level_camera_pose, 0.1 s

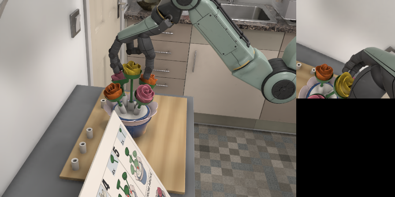R -27 381 769, -2 100 0, -92 -2 40, 69, tips 19 11 149, 31 100 150, 8 100 150, -14 49 74. Camera 603, 3 52 85, 100 -5 0
R493595442498600500408498540069t500500500i500500500m500500500r500500500

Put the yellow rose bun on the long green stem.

R493595442498600500408498540076t500498500i499503500m500503500r500500505
